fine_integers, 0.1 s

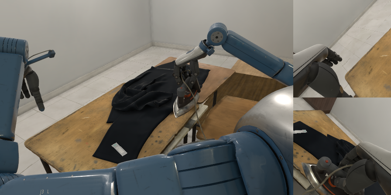R 752 40 295, 0 0 -100, 56 83 0, 20, tips 22 45 177, 31 86 179, 5 86 178, -17 86 173, -39 80 155. L 708 723 353, -1 0 -100, -88 -48 1, 136, tips 21 15 175, 30 -148 177, 6 -149 178, -18 -150 173, -40 -147 146. Camera -124 370 778, 85 -13 -51, -18 -98 -7
75247,4043,29530,-9262,-29992,55,1964,2244,4501,17676,3060,8617,17927,526,8573,17825,-1730,8600,17253,-3889,8048,15524,70807,72269,35252,27004,-15936,-39,13630,2140,1548,17529,2992,-14849,17696,567,-14902,17791,-1777,-14992,17261,-3980,-14708,14583

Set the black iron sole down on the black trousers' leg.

73188,9470,29901,-9795,-29863,-40,467,2502,7940,16438,2921,6456,17166,622,7643,17413,-1685,8147,17093,-3888,8042,15525,70784,72248,35291,27005,-15940,-14,13630,2136,1545,17529,2993,-14846,17697,565,-14900,17791,-1781,-14991,17261,-3982,-14706,14584
